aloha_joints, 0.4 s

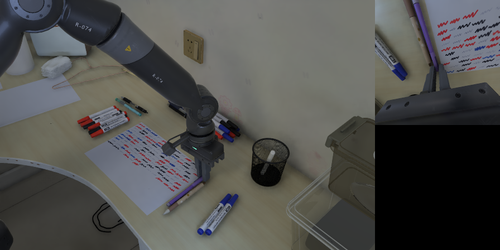R joints 51 46 -13 95 7 38 -23, 345 -546 766, -6 -7 -100, 66 75 -9, 10. Camera -282 -557 1457, 77 7 -64, 8 -100 0
[0.882, 0.798, -0.224, 1.656, 0.116, 0.671, -0.409, 0.09]

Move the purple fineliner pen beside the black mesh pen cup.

[0.870, 0.726, -0.231, 1.698, 0.115, 0.651, -0.405, 0.00]
